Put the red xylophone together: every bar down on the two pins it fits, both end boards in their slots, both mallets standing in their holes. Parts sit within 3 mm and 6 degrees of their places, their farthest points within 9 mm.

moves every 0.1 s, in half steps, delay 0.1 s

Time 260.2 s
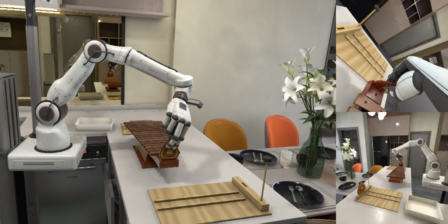C514 R507602524461591482524491403001t521553676i534574678m509577678r486561580l469560572e420511565

R496506500
R496500500
hold
hold
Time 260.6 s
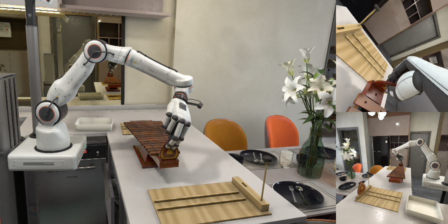C514 R507602524461591482524491403001t521553676i534574678m509577678r486561580l469560572e420511565

hold
R498498500
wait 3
Rt504518494i497489495m500492496
Rt501504499i499497499m500498499
Rt500499500i500501500m500501500
Rt500499500i500502500m499502500
Rt500499500i500502500m500502500
Rt500498500i500502500m500502500
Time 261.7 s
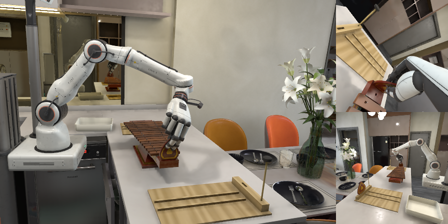C514 R507602524461591482524491403006t521550677i534576678m509579678r486561580l469560572e420511565

Rt500494500i500509500m500507500r500499502l500499502
Rt501492500i500511500m500508500r500498506l501496504
Rt501496500r500498505l500498506
Rt501500500r500498509l502497506
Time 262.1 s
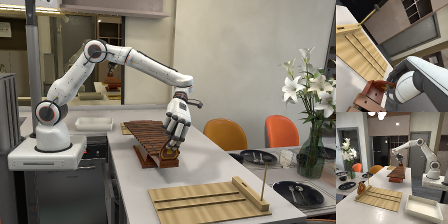C514 R507602524461591482524491403018t521545677i534584678m509585678r486559582l469558574e420511565

R498494500l501499508
R498478500t500501500r500499506
R498456504500498500500l500500503
R498430516502496498500r500500502l500500501
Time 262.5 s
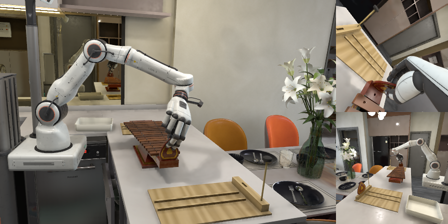C514 R507599524461591482524491403022t522545677i534588678m509588678r486557592l470555584e420511565

R498416536504492496500r500500502
R498420562506488497500
R499438584510484497500
R500458600511480495500
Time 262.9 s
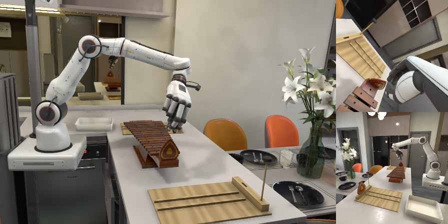C514 R507583534465592483531494405022t521545677i534588678m509588678r486557594l469555584e413506567

R499476606513478493500
R499488610513478493500
R499496610513478493500
R499502610511478493500
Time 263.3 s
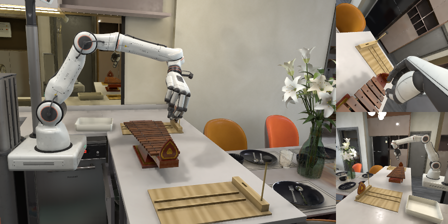C514 R508578554471595485544499410022t521545677i534588678m509588678r486557594l469555584e406503572

R499502610511478493500
R501502611513476493500
R501502609513476491500
R499502608511478491500
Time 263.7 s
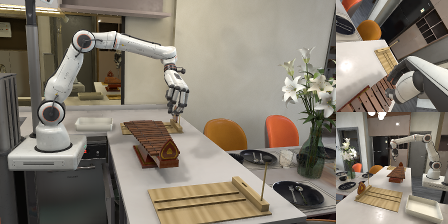C514 R509579581479597488561503421022t521545677i534588678m509588678r486557594l469555584e402501577

R499500608511478491500
R501502609511476491500
R501502607511476491500
R501502609509476491500
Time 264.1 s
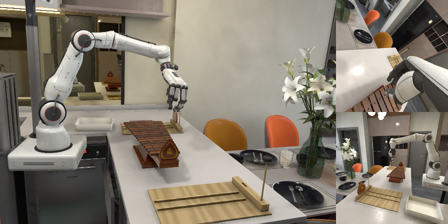C514 R510580605486599491574504433022t521545677i534588678m509588678r486557594l469555584e399501581

R501500611509476491500
R499502610509476491500
R499504606509476489500
R501502609507476489500
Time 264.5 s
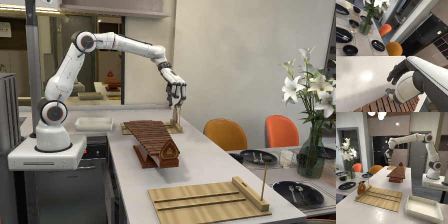C514 R510580630494600493585502447022t521545677i534588678m509588678r486557594l469555584e399502587

R501500609507476489500
R501502609507476491500
R501502609507476491500
R503504607505476488500
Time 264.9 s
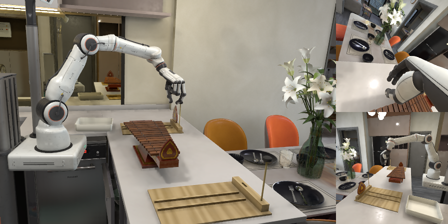C514 R511581654502600496593497463022t521545677i534588678m509588678r486557594l469555584e400505594

R501502609505476488500
R501502611505476488500
R501502611505476488500
R503504609505476488500
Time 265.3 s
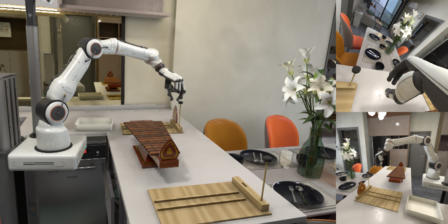C514 R512581678510600499597490480022t521545677i534588678m509588678r486557594l469555584e402510603

R503502609503476488500
R501502609503476486500
R501504609503476486500
R503504609501474486500
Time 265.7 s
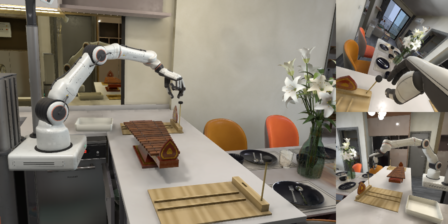C514 R513582699517599501599484495022t521545677i534588678m509588678r486557594l469555584e405518613

R503508609501476488500
R503516607501476488500
R502530601501478486500
R503552589501480488500
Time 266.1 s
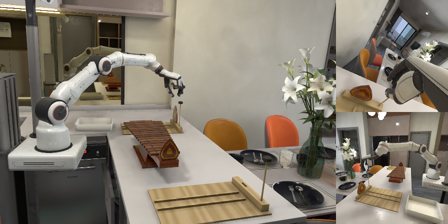C514 R514585726525597504596475515022t521545677i534588678m509588678r486557594l469555584e409532625

R503566569503484490500
R504564539
R501546514502496496500
R500522502
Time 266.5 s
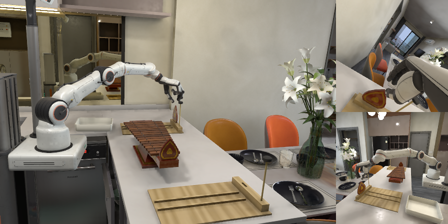C514 R515598739529595507592470524022t521545677i534588678m509588678r486557594l469555584e411546633

hold
hold
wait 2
R498498496
R499496494
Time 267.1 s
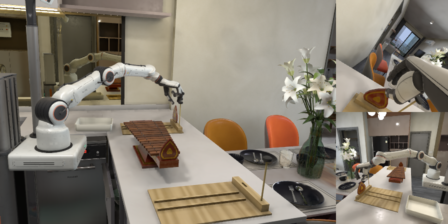C514 R515600739530595507592469524022t521545677i534588678m509588678r486557594l469555584e411547634

hold
R499496494
hold
hold
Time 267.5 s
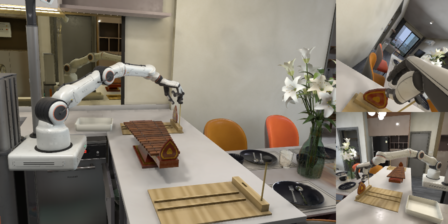C514 R515599739530595507592469524022t521545677i534588678m509588678r486557594l469555584e411546633

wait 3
R496504498
R496514500500502500500
R496530500
R496540498
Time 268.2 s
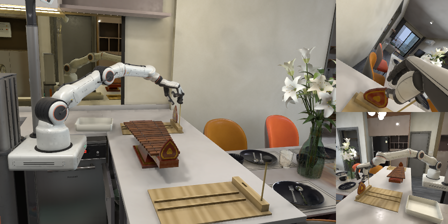C514 R515601739530595507592470524022t521545677i534588678m509588678r486557594l469555584e411547633

R498544496
R498542498
R498534498
R498520498
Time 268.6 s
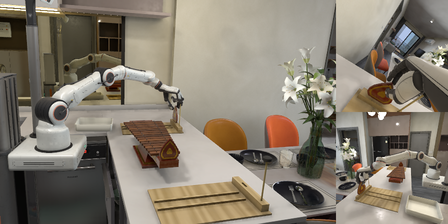C514 R515611739530595507592470523022t521545677i534588678m509588678r486557594l469555584e411548634

R498508496
hold
hold
hold
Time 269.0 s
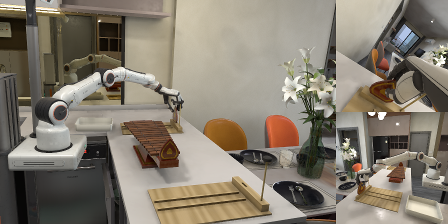C514 R515614739530595507592470523022t521545677i534588678m509588678r486557594l469555584e411549634

hold
hold
R496496498
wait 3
Rt500505500i500494500m500494500
hold
Rt500505500i499494500m500494500
Rt500505500i499494500m500494500
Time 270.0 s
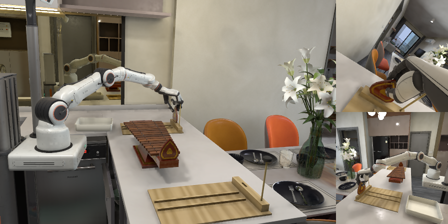C514 R515614739530595507592470523014t521548677i534584678m509583678r486557594l469555584e411549634

Rt500504500i500494500m500494500
Rt500505500i500494500m500494500
Rt500502499i500498499m500498499
Rt501512496i499495498m500495497r500500498l501501499
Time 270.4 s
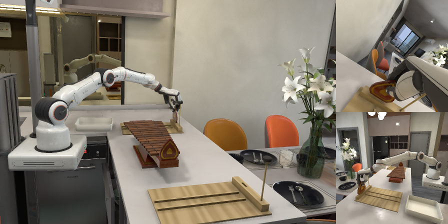C514 R515614739530595507592470523005t522551677i534578679m509578679r486557594l469555584e411549634

Rt502523491i498490495m499490494r500500496l501501496
Rt503529489i497487495m499487493r500500496
R498488498r500500496l501501496
R498470498i497487495m499486493r500500496l501501497
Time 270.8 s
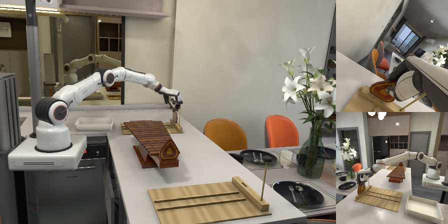C514 R515614739530595507592470523002t522554676i534577678m509577678r486557590l470556581e411549634

R495454493502502500500r500500496l501501497
R489444487502504500500r500501496l500501497
R477440469502510502500r500501496l500501497
R461442446501520506500
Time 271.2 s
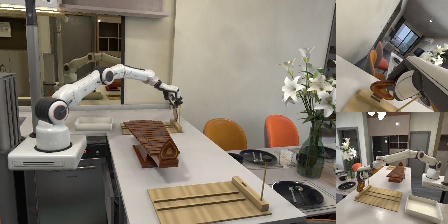C514 R514608738529595507593470522002t522554676i534577678m510577678r486557586l470557578e410545633

R447446428503530506500t503528489m498487494r499501496l500501497
R440454419503534506500
R438460417503534508500
R438464415501534510500r500502498l500501499
